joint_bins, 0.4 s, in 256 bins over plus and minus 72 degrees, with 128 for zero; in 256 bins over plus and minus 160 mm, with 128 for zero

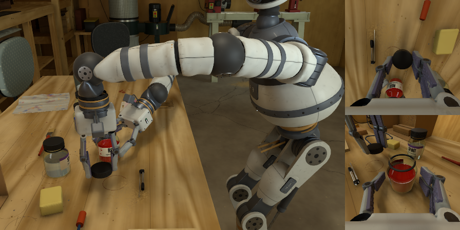R joints 96 0 85 74 22 30 63, 553 211 784, 60 68 -42, 75 -66 0, 84. L joints 129 34 55 49 118 81 111, 556 350 813, 0 0 -100, 98 21 0, 47. Torso joints 383. Camera 435 975 1209, -7 -91 -40, -100 7 0

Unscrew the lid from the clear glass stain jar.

128 128 128 128 128 128 128 178 121 129 128 126 127 122 121 146 128
